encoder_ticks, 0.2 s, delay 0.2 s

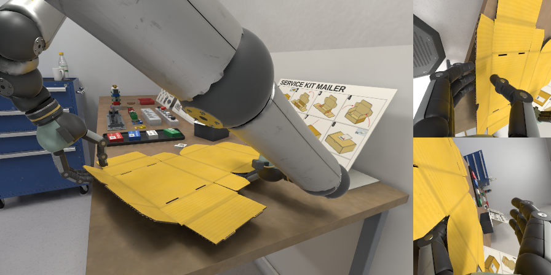R joints 53 23 -90 18 11 93 75, 634 -175 87, 3 100 -3, 20 2 98, 106, tips 0 -63 145, 23 61 147, 0 61 147, -23 61 147. L joints 96 -8 -131 132 -73 -43 44, 346 38 68, 45 -6 -89, 89 -11 45, 28, tips 0 24 145, 23 -23 147, 0 -22 147, -23 -23 147. Torso joints 785. Base. Camera 148 -485 310, 73 62 -31, 65 -76 3
2646,2309,1027,2249,2178,3105,2905,106,0,-63,145,23,61,147,0,61,147,-23,61,147,3137,1961,559,3546,1222,1560,2547,28,0,24,145,23,-23,147,0,-22,147,-23,-23,147,785,0,0,2048

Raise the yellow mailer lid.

2646,2309,1027,2249,2177,3105,2905,105,0,-62,146,23,62,147,0,60,147,-23,61,147,3164,2012,615,3565,1252,1661,2492,28,0,24,145,23,-22,147,0,-22,147,-23,-22,147,785,0,0,2048
